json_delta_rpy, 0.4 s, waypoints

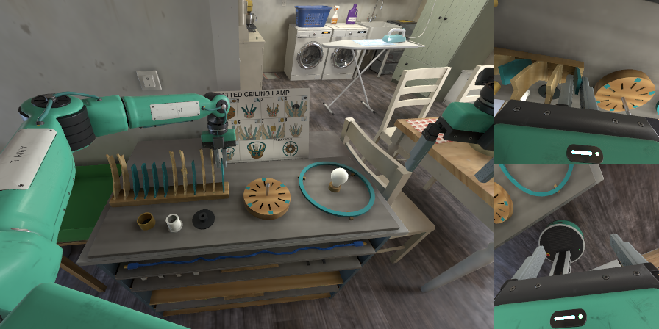R 499 -279 338, 0 0 -100, 0 -100 0, 110. L 638 240 114, -24 -9 -97, 33 -94 1, 12. Base. Head 14 42. Camera 137 20 605, 72 18 -67, 24 -97 0

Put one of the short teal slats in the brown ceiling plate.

{"left": {"position": {"x": 0.2, "y": 0.1, "z": 2.7}, "grip": 0.00}, "base": {"forward": 0.2, "left": -0.2, "turn_left": 0.0}}
